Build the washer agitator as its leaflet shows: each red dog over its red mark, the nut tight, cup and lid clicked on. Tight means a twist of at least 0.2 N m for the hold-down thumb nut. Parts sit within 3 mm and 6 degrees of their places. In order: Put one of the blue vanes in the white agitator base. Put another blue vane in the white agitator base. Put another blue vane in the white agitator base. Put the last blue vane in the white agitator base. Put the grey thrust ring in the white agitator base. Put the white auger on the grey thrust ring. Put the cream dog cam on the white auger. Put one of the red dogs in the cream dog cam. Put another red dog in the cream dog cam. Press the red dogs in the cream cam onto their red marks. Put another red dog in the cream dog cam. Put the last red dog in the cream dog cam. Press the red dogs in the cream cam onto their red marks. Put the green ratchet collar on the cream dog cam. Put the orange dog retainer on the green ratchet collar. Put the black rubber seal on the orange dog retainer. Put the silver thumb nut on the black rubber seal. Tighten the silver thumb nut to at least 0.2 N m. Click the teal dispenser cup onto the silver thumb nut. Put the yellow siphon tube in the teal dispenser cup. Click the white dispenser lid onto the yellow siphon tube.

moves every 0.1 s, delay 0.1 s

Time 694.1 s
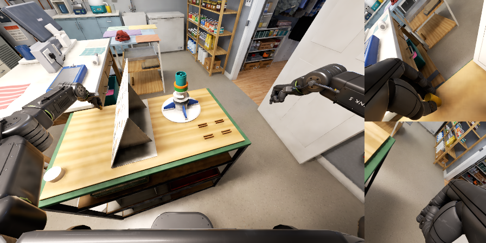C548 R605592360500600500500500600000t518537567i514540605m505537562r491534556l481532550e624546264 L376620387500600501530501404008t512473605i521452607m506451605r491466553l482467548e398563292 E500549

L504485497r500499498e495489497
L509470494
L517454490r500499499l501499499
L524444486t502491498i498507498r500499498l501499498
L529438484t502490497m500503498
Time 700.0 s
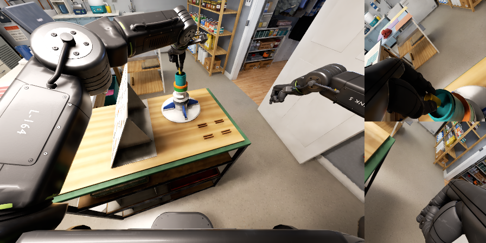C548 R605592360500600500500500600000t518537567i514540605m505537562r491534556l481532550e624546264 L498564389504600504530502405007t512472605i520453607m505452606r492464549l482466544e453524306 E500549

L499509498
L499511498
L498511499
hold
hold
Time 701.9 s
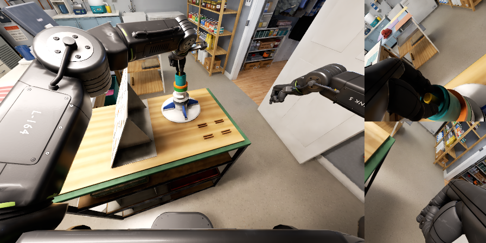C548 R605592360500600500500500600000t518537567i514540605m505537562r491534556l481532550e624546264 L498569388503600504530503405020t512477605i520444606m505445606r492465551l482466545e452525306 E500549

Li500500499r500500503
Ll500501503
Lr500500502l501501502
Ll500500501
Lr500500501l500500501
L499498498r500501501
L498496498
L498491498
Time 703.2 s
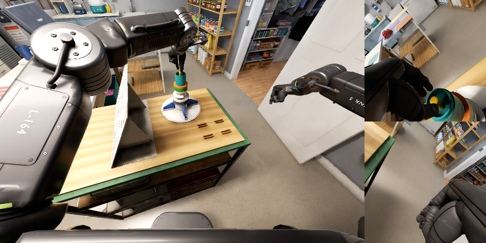C548 R605592360500600500500500600000t518537567i514540605m505537562r491534556l481532550e624546264 L498564389503600504530503405019t513477604i520444605m505445605r492466555l482467550e453524306 E500549

hold
hold
hold
R499496499 L498497498
R499492499e499493502 L498493499e502493500
R499486499e499487502 L498486499e502487500
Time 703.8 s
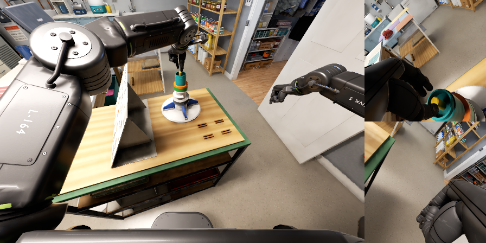C548 R605592360500600500500500600000t518537567i514540605m505537562r491534556l481532550e624546264 L498563388503600504530503405019t513477604i520444605m505445605r492466555l482467550e453523306 E500549

R499480498e499479502 L499480498e502480500
R499474498e499474502 L499475498e502476500
R499468499e499470502 L499469498e503473500
R499463499e499468502 L499464498e504470500
R499462499e499468502 L499462498e504470500
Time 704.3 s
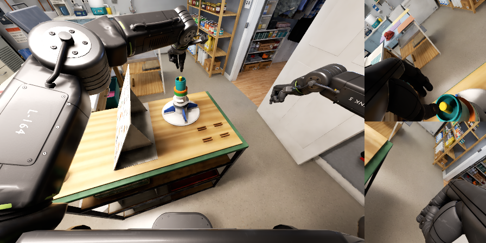C548 R605592360500600500500500600000t518537567i514540605m505537562r491534556l481532550e624545264 L498563388503600504530503405019t513477604i520444605m505445605r492466555l482467550e453522306 E500549

R499465499e499469502 L499465498e503470500
R498466499e499469502 L498467498e503471500
R498469499e499470502 L498470499e502472500
R498470499e499470502 L498470499e502473500
R499470498e499470502 L499470499e502473501
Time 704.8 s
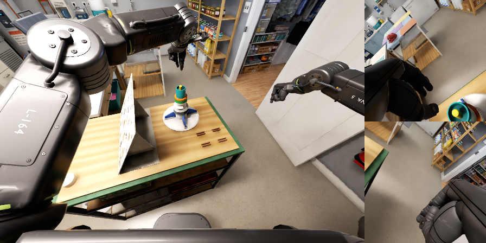C548 R605590360500600500500500600000t518537567i514540605m505537562r491534556l481532550e623546264 L498562388503600504530503405019t513477604i520444605m505445605r492466555l482467550e453523305 E500549

R499470498e499470502 L499470498e502472501
R499469498e499470502 L499470498e502472500
R499468499e499469502 L499468498e502471500
R499468499e499469503 L498468498e503471500
R499469499e499470503 L498469498e502472500
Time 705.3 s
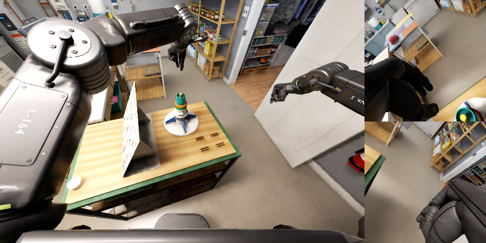C548 R605591360500600500500500600000t518537567i514540605m505537562r491534556l481532550e623545264 L498562388503600504530503405019t513477604i520444605m505445605r492466555l482467550e453522305 E500549

R499469499e499470502 L498470498e502472500
R499469498e499470502 L499470498e503473501
R498468498e499469502 L499469498e503472500
R498469498e499470502 L499469498e503472501
R499469499e499470503 L498469498e503472500
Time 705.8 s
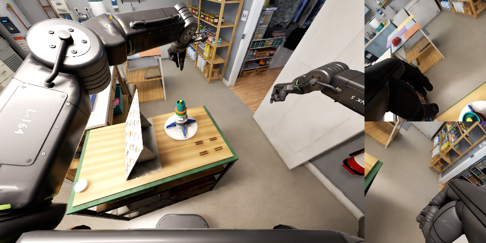C548 R605590360500600500500500600000t518537567i514540605m505537562r491534556l481532550e624546264 L498562388503600504530503405019t513477604i520444605m505445605r492466555l482467550e453523305 E500549

R499471499e499471503 L498471498e502473501
R499474499e499471503 L498475498e501474501
R498480499e499476503 L498480499e501479501
R498486498e499483502 L498487499e502487501
hold
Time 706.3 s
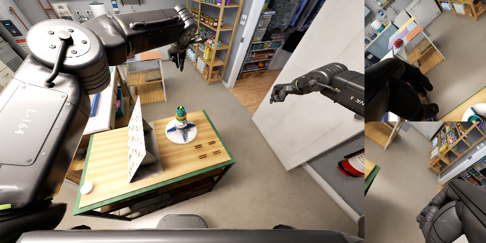C548 R605592360500600500500500600000t518537567i514540605m505537562r491534556l481532550e624546264 L498564388503600504530503405019t513477604i520444605m505445605r492466555l482467550e453524306 E500549

L499497498
hold
R499498499
hold
hold
L483511486500497500500t500502500i500498500m501497500
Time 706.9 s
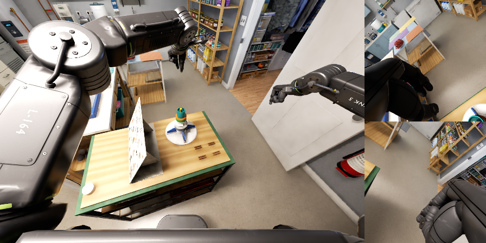C548 R605592360500600500500500600000t518537567i514540605m505537562r491534556l481532550e623546264 L498564388503600504530503405019t513477604i520444605m505445605r492466555l482467550e453524305 E500549

L469523475500493500500t500508500i500492500m501492500
L456533465500490500500t500513500i500487500m500487500
L452536461499489499500t500516500i500484500m500484500e449493492
L451538460499489500500t500517500i500484500m500483500e453495490
L452539460499489500500i500489500e457499490
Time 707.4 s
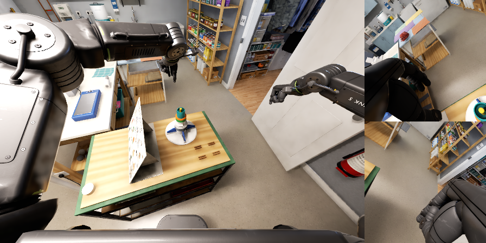C548 R605592360500600500500500600000t518537567i514540605m505537562r491534556l481532550e624546264 L485574378503600505540504408050t513492605i520429605m505429605r492466555l482467550e434520303 E500549

L452539460498489501500m500494500e460501489
L452539460498488500500
L451538460498488500500
L451538460499488500500
L451539460499489500500
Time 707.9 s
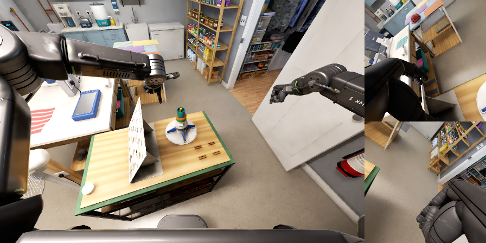C548 R605592360500600500500500600000t518537567i514540605m505537562r491534556l481532550e623546264 L466590363502600505554503416067t513501604i520421605m506421605r492466555l482467550e417521298 E500549

L451539460499489501500e468511488
L451539460498489501500
L452538461498488501500
L452539461499488500500
L452539461499488500500e470519484
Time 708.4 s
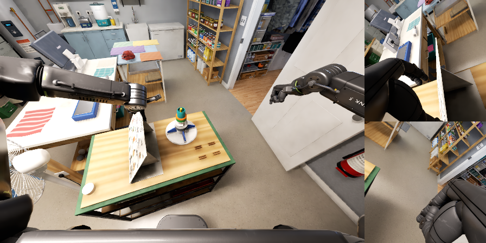C548 R605592360500600500500500600000t518537567i514540605m505537562r491534556l481532550e624546264 L447606348501600504566502425068t513501604i520421605m506421605r492466555l482467550e404527292 E500549

L452539460499488500500e471520483
L452539461499489500500e471520481
L452539461499489500500
L453539461499489500500
L453538460499488501500
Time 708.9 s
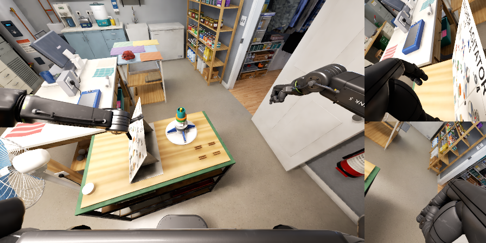C548 R605592361500600500500500600000t518537567i514540605m505537562r491534556l481532550e624546264 L426624331501600503578501438068t513501604i520421605m506421605r492466555l482467550e391536284 E500549

L453539460499488501500e471531470
L453539461499488500500e472534466
L453540461499489500500e471535460
Re499499503 L453539461499489500500e474537456
L453539461499489500500e478536453
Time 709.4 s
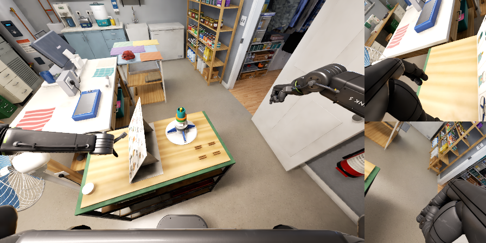C548 R605592361500600500500500600000t518537567i514540605m505537562r491534556l481532550e624546264 L408640316501600502587500451068t513501604i520421605m505421605r492466555l482467550e379549269 E500549

L452539461500488500500e482531454
L452539461500488500500e486525457
L452539461500488501500e490521462
L453539461499489501500e493516469
L453538461499489501500e496513476
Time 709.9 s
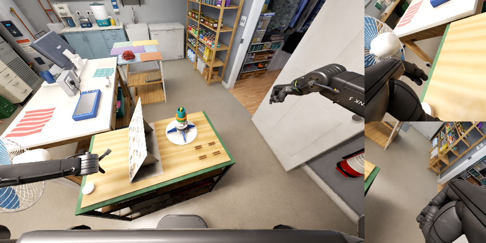C548 R605592361500600500500500600000t518537567i514540605m505537562r491534556l481532550e624546264 L391655302501600501593500464068t513501604i520421605m505421605r492466555l482467550e374560253 E500549

L454538463500489500500e498511482
L461538468500491500500e500513490
L471536475500493500500
L483526485
L492514492
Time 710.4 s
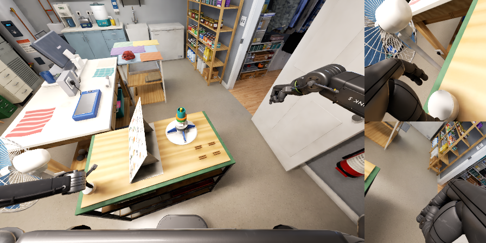C548 R605592361500600500500500600000t518537567i514540605m505537562r491534556l481532550e624546265 L375670290500600500597500476068t513501604i520421605m505421605r492466555l482467550e374565249 E500549

hold
hold
hold
hold
hold
hold
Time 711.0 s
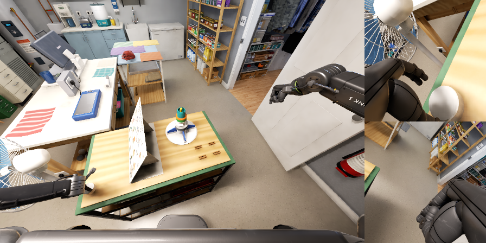C548 R605592361500600500500500600000t518537567i514540605m505537562r491534556l481532550e624546264 L374672289500600500597500477068t513501604i520421605m505421605r492466555l482467550e374566249 E500549

L502500500
hold
L502500500
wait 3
L500502501
L501505502
